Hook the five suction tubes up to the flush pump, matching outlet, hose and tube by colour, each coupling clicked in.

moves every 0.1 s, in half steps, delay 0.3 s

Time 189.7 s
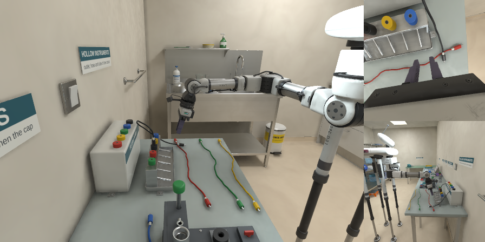C520 R498596476477597498492500600027e604534482

R502522528503496488500
hold
hold
hold
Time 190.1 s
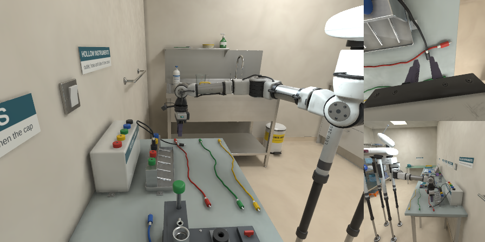C520 R500606490498600499487501599027e591538476

R505526504501504488500
R510552507502506478500
R511564505503506476500
R510560507504506480500
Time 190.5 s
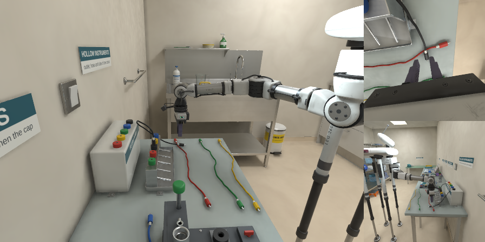C520 R500606490498600500487500599027e590538476

R507548504503504488500
R502538501502502494500
R500520500
hold
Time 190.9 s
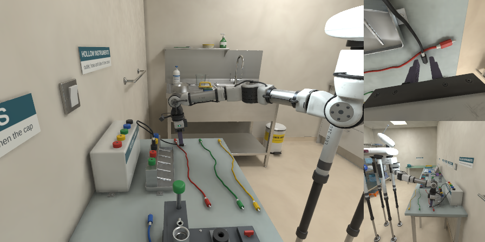C520 R502617491513599502491499600027e582543471

hold
R500502500500500500474
hold
hold
hold
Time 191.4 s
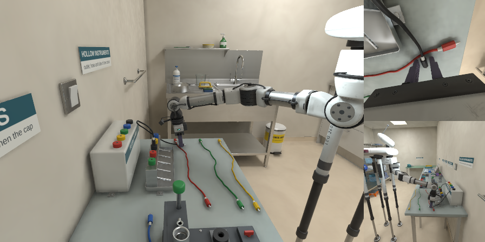C520 R503621491516599502492499600026e580546469

hold
hold
hold
hold
R490472499500498515500
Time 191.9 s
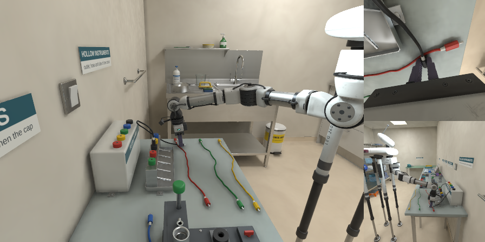C520 R503621491516599502492499600014e580546469

R480440496498494527500
R476414497496492534500e562470537
R473408494495492538500
R471408493494492540500
R471404492494492540500
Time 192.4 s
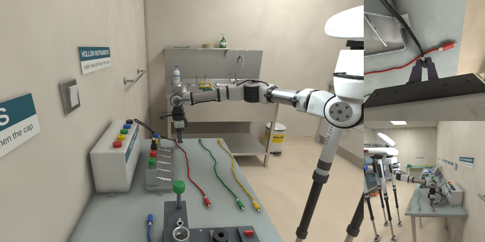C520 R501616491507600502490499599014e585542473

R473404492493492539500
R473404492493492539500
R475404493493492539500
R476404491491492539500
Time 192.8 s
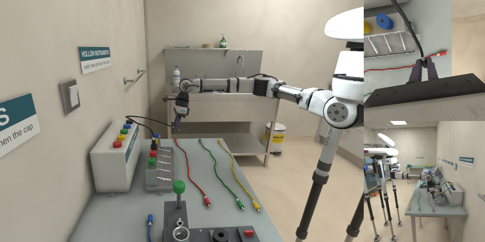C520 R494594489476597497484499599014e597537479

R472408490491492539500
R464416489491492539500
R451430483491492539500
R439446480491494539500
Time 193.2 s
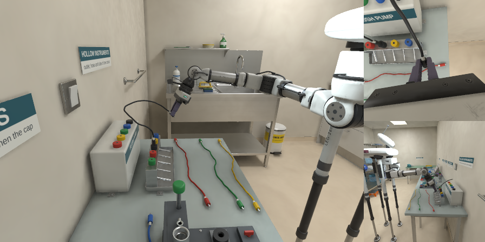C520 R489574487450586489478500598014e606535482

R427462472489494538500
R420474468489492538500
R412482468489492538500
R408488467489492536500
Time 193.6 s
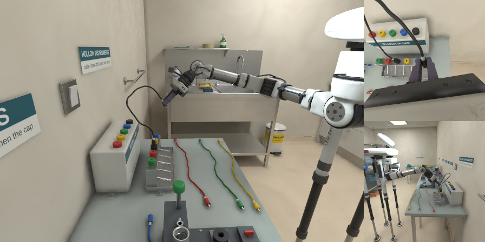C520 R478561483430569480473500596014e607540483

R408496465490494535500
R410506465492496529500
R421520470494498519500
R432530476497498510500
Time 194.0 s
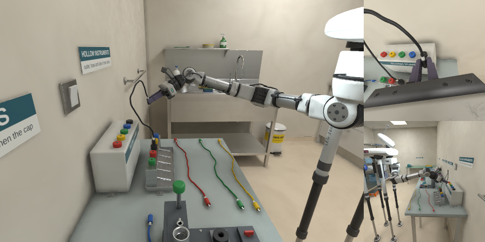C520 R462557477418549472468500595014e597550479

R444534479
R453530482
R472520490
hold
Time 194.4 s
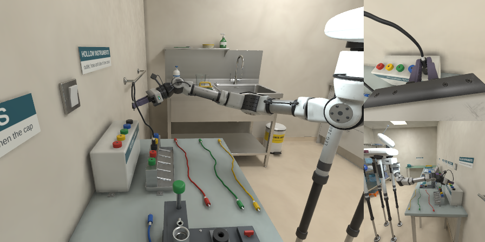C520 R444562470412535467465500594014e584557471

hold
hold
hold
hold
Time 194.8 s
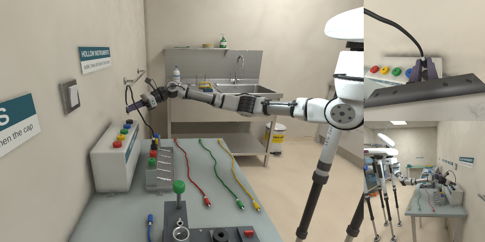C520 R439565468412535467465500594014e578558466

R504506495
R507514492498500501500
R506520493
R503522497
R501522498
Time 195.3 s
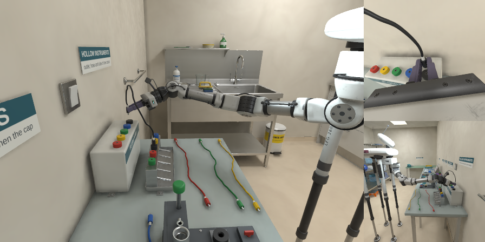C520 R439565467412535468465500594014e578558466

R500520500
R500520500501500498500
R500522500
R500526500501500496500
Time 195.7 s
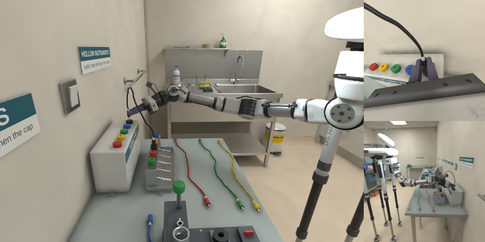C520 R440570466412534467465501594014e580562466

R500536500502500494500
R500548500502500492500
R500560500503500488500
R500554500
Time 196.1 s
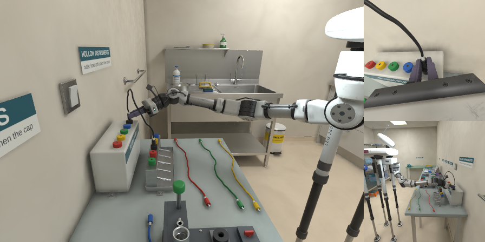C520 R440573467412535467465500594014e580563466

hold
hold
R500526500500498494500
R500500500498498499500
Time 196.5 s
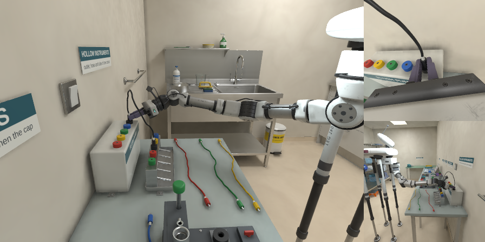C520 R440575467412535468466500594014e579564465

R500496500
R500494500
hold
hold
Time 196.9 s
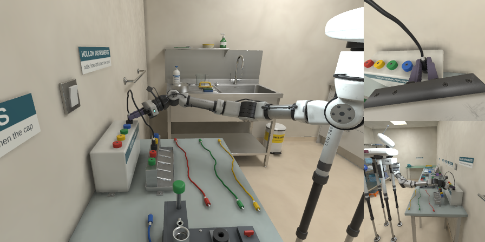C520 R440575467412534467465500594014e580564466

R500494500499500502512
hold
hold
hold
hold
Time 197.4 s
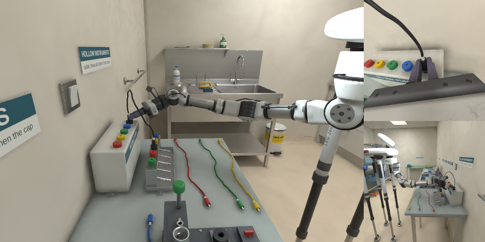C520 R440575467412535467465501594014e580564466

hold
R513498504502500494500
R538486513508500481500
R565474526510506472500
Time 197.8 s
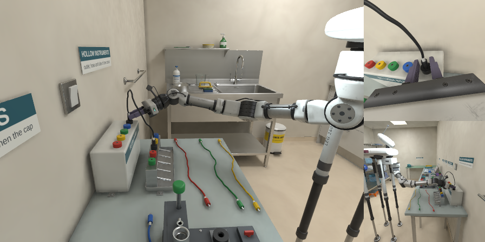C520 R440573467412534467465500594026e580563466

R582470533512514468500
R591470537510520467500
R595468538508522467500
R596470535505524468500
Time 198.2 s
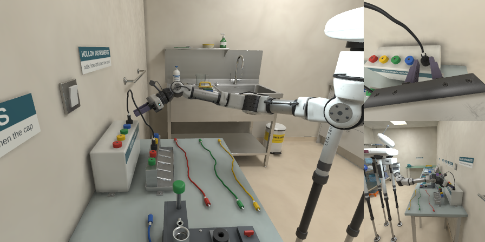C520 R449570470417547472468500595026e585557471

R596474528505526468500
R590484512503526468500
R584496491501526467500
R575512466501524469500
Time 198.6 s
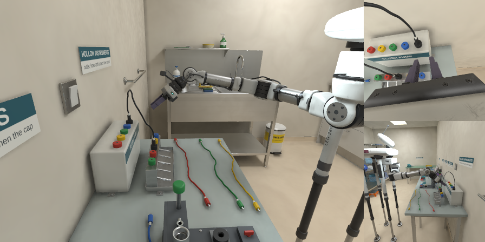C520 R466564477425564486482500598026e600541480

R569526441499524468500
R566536426497526468500
R563538421495526467500
R562538418494526469500
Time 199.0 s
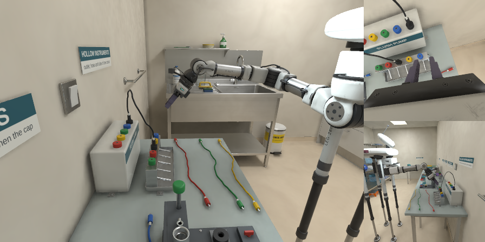C520 R486564475441581502503500600026e610528482

R560538418493526469500
R559538419492528471500
R556536423490530472500
R556534425489530474500
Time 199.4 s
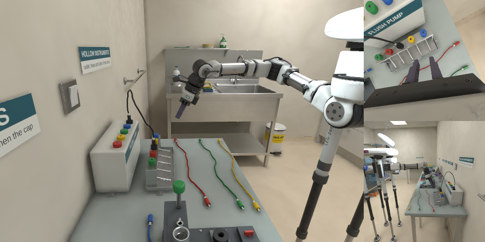C520 R498570462459591508520500598026e610519480

R555532427488530476500
R553530426486530475500
R553530428486530477500
R551530427485530479500
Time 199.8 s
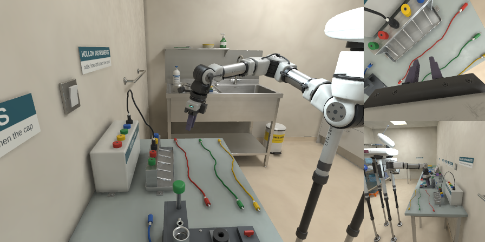C520 R510578446479597509540500592026e605514478

R551530427483532478500
R551530427483532480500
R548530429482532482500
R546528430482532484500
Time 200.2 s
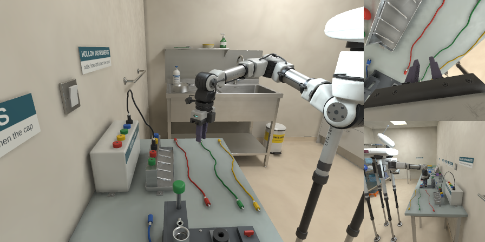C520 R523585429498600501561500579026e600514476

R546526430480532484500e496532507
R546526430479532486500
R544526429479532487500
R543528431479532487500
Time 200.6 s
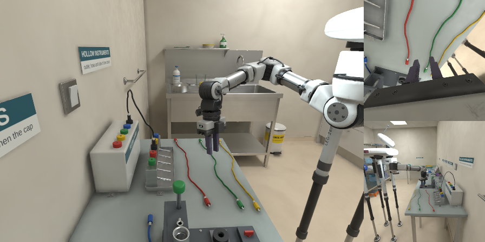C520 R533591414510599488578500562026e598518476

R541530433478532489500
R538534436478534491500
R535538437477534493500
R532538443479532494500
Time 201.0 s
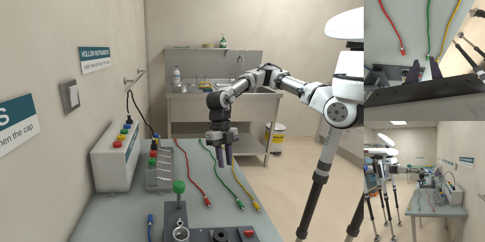C520 R542597400514594471590499543026e598524478

R527538450480530496500
R520530462484522497500e518536509
R509514482e509522505
Re502510501
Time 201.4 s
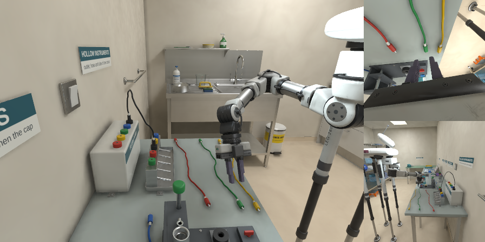C520 R550605387510588454598499520026e602532480

hold
hold
R501522498490498499500
R504544495480494498500
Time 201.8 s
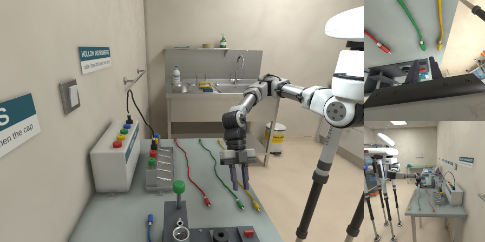C520 R552608384507585448599499513026e604537482

R504556493476494497500
R502554494480496496500
R501546496488498497500
R501534498
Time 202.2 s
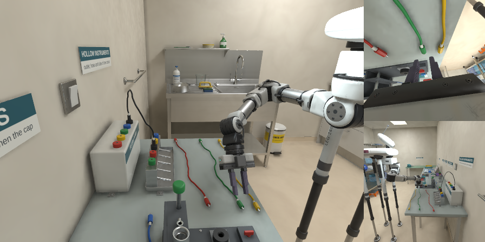C520 R552613383510580441599500516026e606543482

R500518500
R500506500
hold
R500502500500500500474
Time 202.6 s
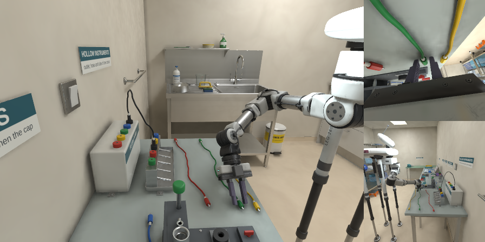C520 R552622382512576436599499517026e608554482

hold
hold
hold
hold
hold
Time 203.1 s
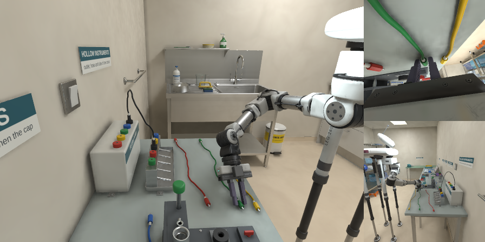C520 R552622382512575435599499517016e608554482

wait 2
R497484503512492503500
R493464508524484505500e458444494
R489450509529480507500
R486448513531480507500
R481450515531478509500
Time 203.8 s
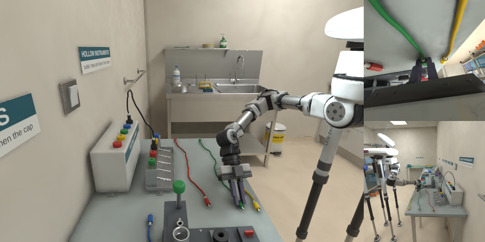C520 R552622382512576436598499517014e606552482

R475454515530478511500
R465460519530478513500
R458466523531478513500
R451472525531478515500
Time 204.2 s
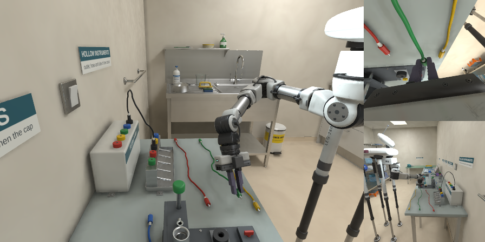C520 R549611385515589458594499533014e596536478

R445474523528478517500
R445474525528480517500
R445474525528480517500
R443474525528478519500
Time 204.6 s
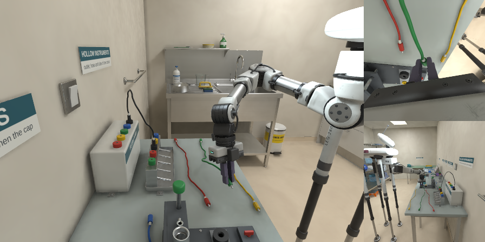C520 R541603390511597480588500548014e586523472

R443474525527478521500e478484477
R443472525527478522500e483502487
R441472522524478524500e485500487
R441472522524478524500e488504492
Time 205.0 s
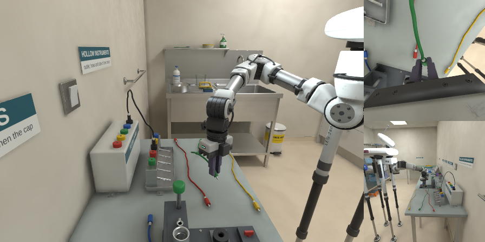C520 R530598394502600499581500559014e580513464

R441470522524478526500e491504495
R441470522522478525500
R439470522521478527500
R440470520519478527500e499506502
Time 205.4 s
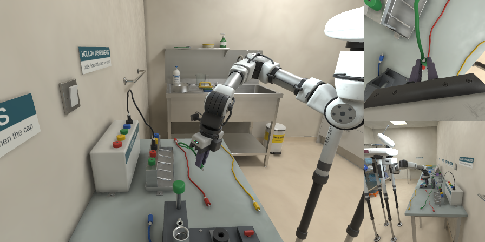C520 R516592399482597517569500573014e577514462

R440468520519478528500e502520509
R442468520516480530500
R442468520516480530500
R441468518516478530500
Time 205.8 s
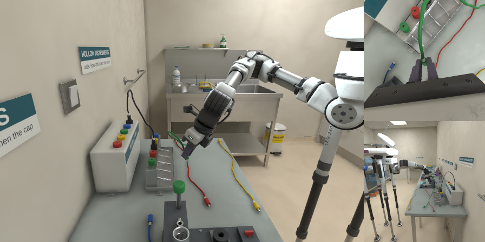C520 R506586403464589526558500582014e576513461

R436474519514478529500
R431490521512482524500
R431510523508488517500
R437524521503494509500
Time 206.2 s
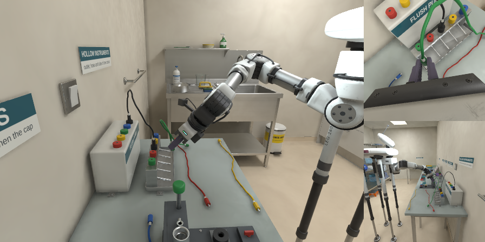C520 R492579407440575529543500590014e578513462

R449530518e481524492
R470520510
hold
hold
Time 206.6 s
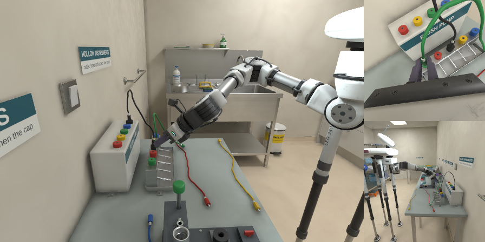C520 R479579411429565526534499594014e576518463

hold
hold
hold
hold
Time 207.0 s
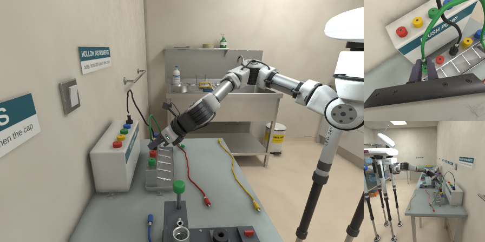C520 R474582413428564526534500594014e575519462

hold
hold
R500510494
R501520490
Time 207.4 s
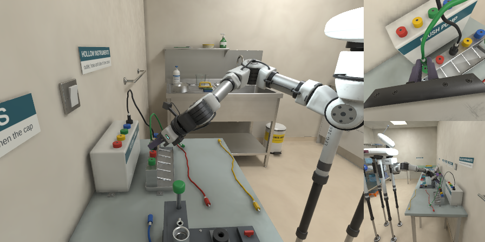C520 R474582413428564526534500594014e575519462

R501524490501500498500
R500522494
R499520498
R500520500
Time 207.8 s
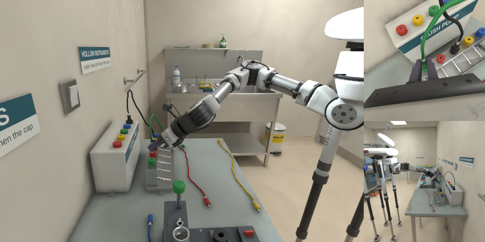C520 R474584412428564526534500594014e574521462

R500520500498500499500
R500522500499500498500
R500526500499500498500
R501534498499500496500
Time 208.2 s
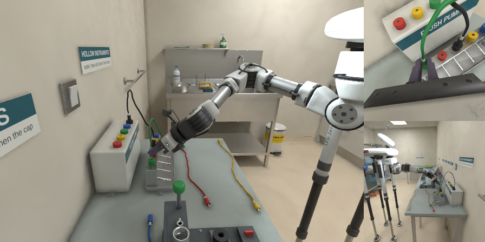C520 R474589411429565526534499594014e572523461

R502544499498500493500
R502552499495500490500e491518495
R502548499
hold
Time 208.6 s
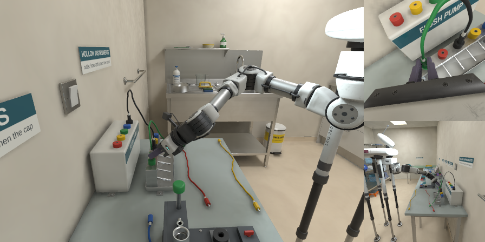C520 R474592411429565526534500594014e572526461

hold
hold
hold
hold
